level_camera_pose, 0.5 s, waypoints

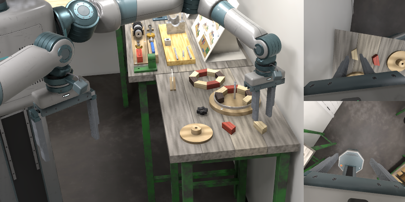R -244 680 957, 0 100 0, -81 0 -59, 128. L 327 897 1383, 0 100 0, -93 0 -37, 43. Base. Camera 1760, -3 51 86, 100 6 0
R439670489500600500419500441128 L582724596500600500407500463043 B500500500

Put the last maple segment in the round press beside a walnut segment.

L582734595500600500407500463043
